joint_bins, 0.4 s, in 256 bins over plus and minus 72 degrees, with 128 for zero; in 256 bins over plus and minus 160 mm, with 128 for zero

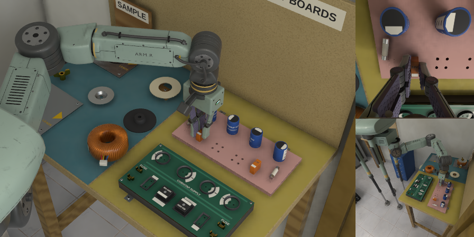R joints -29 99 88 99 -99 -90 -58, 707 -185 43, 0 0 -100, -21 -98 0, 12. Torso joints 605. Base. Camera -123 -556 1008, 62 33 -71, 47 -88 0

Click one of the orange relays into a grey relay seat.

128 131 125 131 125 126 125 0 128 128 128 128
